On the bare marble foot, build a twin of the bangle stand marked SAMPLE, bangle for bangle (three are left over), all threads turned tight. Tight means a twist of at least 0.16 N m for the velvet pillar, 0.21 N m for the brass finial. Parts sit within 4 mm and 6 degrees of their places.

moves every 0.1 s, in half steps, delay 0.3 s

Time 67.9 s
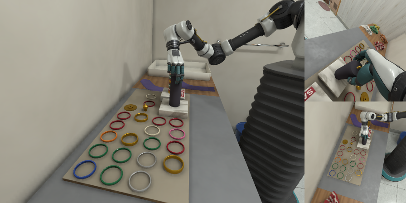C527 R533561431499600501507501400055t515510625i524580625m506580625r491540566l479539559e596539483

R502496496498616502500t503506500i500497500m500498500
R502496494498614502500t503503500i500498500m500499500r500500497l500500498
R502496496500614502500t503503500r499500497l500500498
R502498496500614500500r499501498
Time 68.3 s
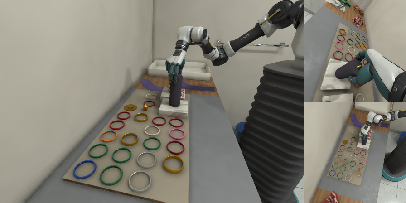C527 R533561432500600500432500427052t513513624i524580625m506580625r491540561l479539555e608546491

R502498496500616500500t502505500l500501499
R502498498500616500500t502506500r500501499l500501499
R502496498502600500500t501504500
Rt500501500i500499500m500499500r500499500l500499500
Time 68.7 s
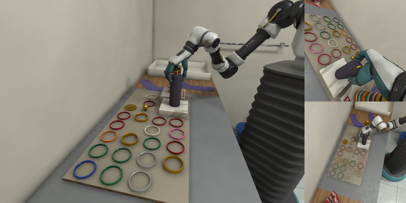C527 R533561432500600499402500482053t514512625i524580625m506580625r490540559l479540553e613557473

R502496498504506502500t500498500i500502500m500502500
R502498500502448502500t500496500i500504500m500504500
R502498500502408500500t500495500i500506500m500505500
R502496500500388500500t500496500
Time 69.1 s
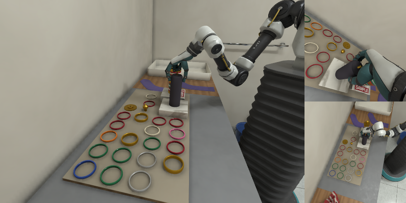C527 R532561432500600500406500533054t514511625i524580625m506580625r490540559l478540553e615560449

R504494498500386500500t501499500m500503500r500500502l501500502
R506494496500386500500l501500503
R506494496500388498500r500501505l501499503
R504496496498386498500l500500502
